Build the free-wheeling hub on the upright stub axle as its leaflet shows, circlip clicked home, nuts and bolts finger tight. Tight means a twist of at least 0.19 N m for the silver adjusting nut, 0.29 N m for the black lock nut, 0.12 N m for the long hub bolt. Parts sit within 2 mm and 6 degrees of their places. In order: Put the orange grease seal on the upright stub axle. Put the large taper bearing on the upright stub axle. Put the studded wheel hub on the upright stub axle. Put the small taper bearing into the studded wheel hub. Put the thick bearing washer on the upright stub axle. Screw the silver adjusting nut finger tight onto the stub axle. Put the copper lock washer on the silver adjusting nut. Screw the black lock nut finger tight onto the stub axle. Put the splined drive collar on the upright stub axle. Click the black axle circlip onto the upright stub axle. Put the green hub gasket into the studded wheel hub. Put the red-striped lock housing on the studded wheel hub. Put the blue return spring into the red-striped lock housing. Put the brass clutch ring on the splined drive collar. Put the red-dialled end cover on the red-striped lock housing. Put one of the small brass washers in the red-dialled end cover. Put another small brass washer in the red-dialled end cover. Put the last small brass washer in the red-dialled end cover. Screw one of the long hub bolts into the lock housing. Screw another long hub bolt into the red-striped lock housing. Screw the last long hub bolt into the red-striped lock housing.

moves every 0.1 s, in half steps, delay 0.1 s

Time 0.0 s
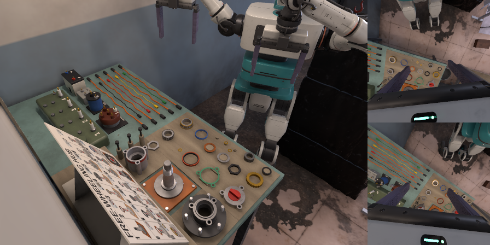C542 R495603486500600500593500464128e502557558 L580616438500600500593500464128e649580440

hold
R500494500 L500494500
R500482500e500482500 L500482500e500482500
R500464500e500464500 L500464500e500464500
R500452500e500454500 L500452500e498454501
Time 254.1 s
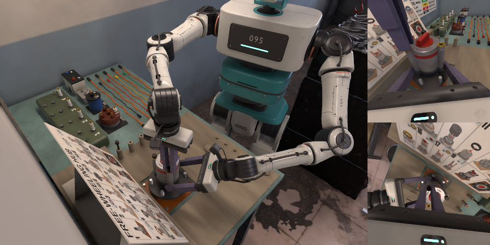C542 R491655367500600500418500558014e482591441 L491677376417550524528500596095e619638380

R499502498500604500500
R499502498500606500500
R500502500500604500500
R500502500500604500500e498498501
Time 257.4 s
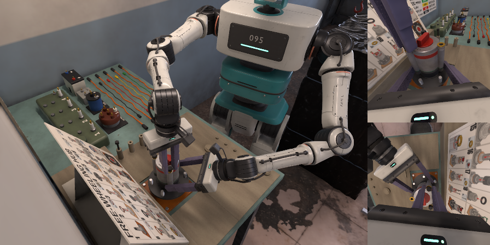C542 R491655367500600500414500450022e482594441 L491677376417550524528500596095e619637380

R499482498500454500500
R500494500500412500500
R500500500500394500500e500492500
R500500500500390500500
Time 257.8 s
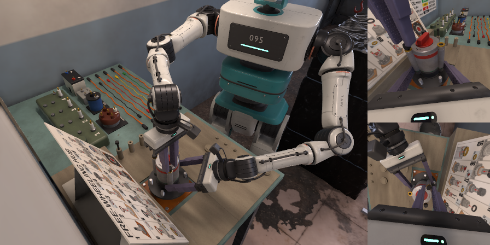C542 R491652366500600500444500417022e482592441 L491677376417550524528500596095e619637380

R500498500500390500500
R500500500500390500500
R500500500500390500500
R500500500501390502500e502492499
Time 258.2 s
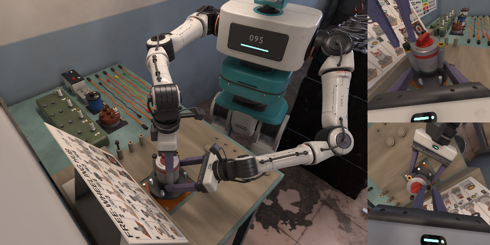C542 R490652366500600500523500403022e482592441 L491677376417550524528500596095e619637380

R500500500501388502500
R502498499500388500500
R500500500500390500500
R500500500500390500500e500494500
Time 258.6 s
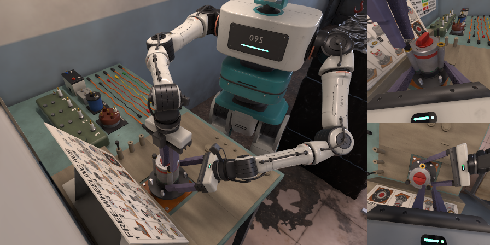C542 R491652366500600500588500452022e482591441 L491677376417550524528500596095e619637380

R500500500500390500500
R500498500500390500500
R500500500500390500500
R502500499501390502500
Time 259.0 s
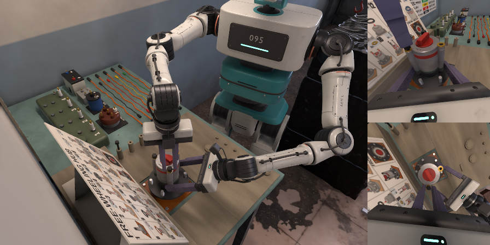C542 R490652366500600500595500533022e482591441 L491677376417550524528500596095e619637380

R500500500501390502500e500492500
R500500500500388500500
R500498500500388500500
R500500500500390500500
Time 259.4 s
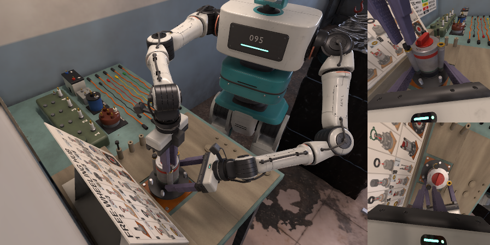C542 R490652366500600500539500592022e482590441 L491677376417550524528500596095e619637380

R500500500500390500500
R500500500500390500500e498494501
R502498499500390500500
R500498500500394500500
